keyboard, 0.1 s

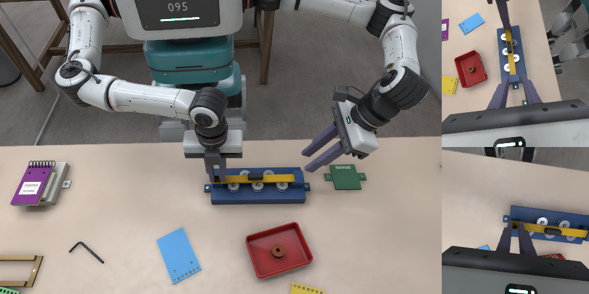R -44 659 385, 0 100 0, 100 0 -3, 17. L 186 603 391, -47 88 0, 1 0 100, 34. Base. Camera 730, -4 81 59, 100 5 0

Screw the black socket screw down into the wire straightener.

R> q11
